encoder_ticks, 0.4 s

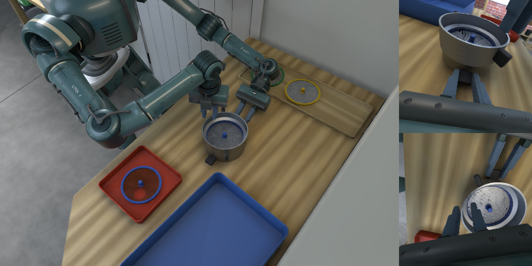R joints 79 27 -74 92 -99 101 137, 481 -101 108, -1 1 -100, 96 27 -1, 22. L joints 52 7 -39 48 -83 78 -83, 556 -32 24, -13 -89 -44, -99 15 1, 27. Torso joints 355. Base. Camera 773 -630 879, -31 48 -82, 88 46 -6
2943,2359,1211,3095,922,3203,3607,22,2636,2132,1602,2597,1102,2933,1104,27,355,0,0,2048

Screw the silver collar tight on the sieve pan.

2970,2330,1179,3047,935,3190,3005,22,2636,2133,1602,2597,1102,2932,1105,0,355,0,0,2048
